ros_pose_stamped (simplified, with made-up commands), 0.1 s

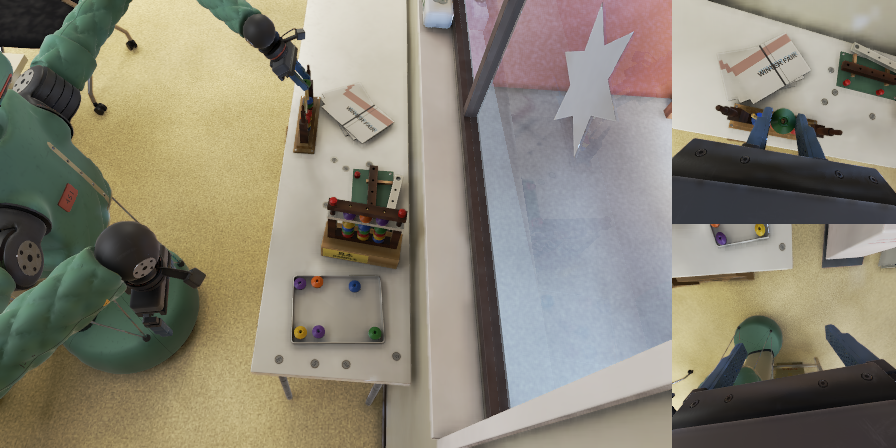R 470 -402 385, 0 0 -100, 0 -100 0, 110. L 770 347 196, 57 -9 -82, -16 -99 0, 33. Base. Camera 731 -736 1221, 7 49 -87, 99 -10 3
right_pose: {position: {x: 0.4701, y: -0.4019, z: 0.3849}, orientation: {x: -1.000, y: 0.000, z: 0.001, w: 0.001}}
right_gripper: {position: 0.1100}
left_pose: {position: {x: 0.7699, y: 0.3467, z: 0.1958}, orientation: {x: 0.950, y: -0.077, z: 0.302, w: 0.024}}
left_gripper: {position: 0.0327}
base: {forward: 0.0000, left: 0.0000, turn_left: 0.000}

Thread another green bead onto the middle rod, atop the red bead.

right_pose: {position: {x: 0.4701, y: -0.4020, z: 0.3850}, orientation: {x: -1.000, y: 0.000, z: 0.002, w: 0.001}}
left_pose: {position: {x: 0.7695, y: 0.3472, z: 0.1924}, orientation: {x: 0.950, y: -0.076, z: 0.302, w: 0.024}}
left_gripper: {position: 0.0012}
base: {forward: 0.0001, left: 0.0000, turn_left: 0.000}
